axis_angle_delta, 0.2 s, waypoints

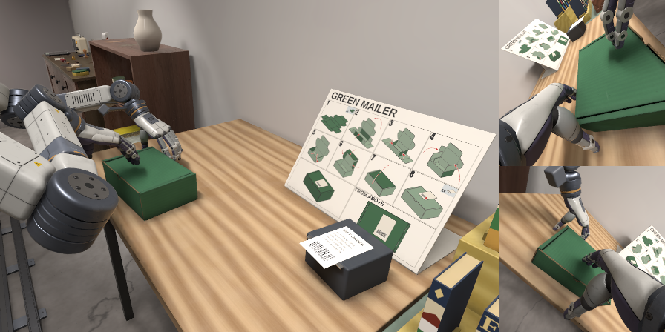R 424 -72 907, 9 1 -100, 99 13 9, 96, tips 15 -13 123, 21 106 124, 4 106 125, -13 107 122, -28 103 103. L 595 26 848, 3 -8 -100, -35 93 -9, 96, tips 15 11 123, 21 -104 125, 4 -104 125, -13 -104 122, -28 -103 103. Base. Camera 209 -900 1293, 56 70 -44, 78 -63 0

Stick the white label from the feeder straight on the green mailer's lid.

right position: 0.0 0.0 1.9; rotation: 0.08 -1.00 0.01 1.0; thumb: 0.0 0.0 0.0; index: 0.0 0.0 0.0; middle: 0.0 0.0 0.0; ring: 0.0 0.0 0.0; little: 0.0 0.0 0.0
left position: 0.0 0.0 0.1; rotation: 0.76 0.63 0.17 0.4; gripper: 9.6; thumb: 0.0 0.0 0.0; index: 0.0 0.0 0.0; middle: -0.1 0.1 0.1; ring: 0.0 0.1 0.0; little: 0.0 0.0 0.1
base: 0.0 0.0 0.0
